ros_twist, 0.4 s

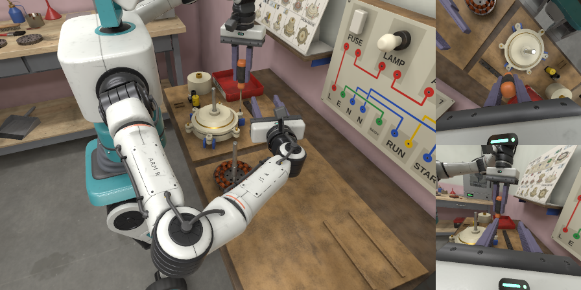R 425 -175 209, 28 96 -6, 96 -28 1, 55. L 425 -10 206, 1 0 -100, -76 65 0, 29. Base. Camera 68 -761 649, 25 70 -67, 94 -35 -2

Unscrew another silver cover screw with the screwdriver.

right_twist: {linear: {x: 0.000, y: 0.000, z: 0.000}, angular: {x: 0.00, y: 0.00, z: 0.00}}
right_gripper: {position: 0.055}
left_twist: {linear: {x: -0.001, y: 0.003, z: 0.000}, angular: {x: -0.01, y: 0.00, z: 2.02}}
left_gripper: {position: 0.000}
cmd_vel: {linear: {x: 0.000, y: 0.000}, angular: {z: 0.000}}
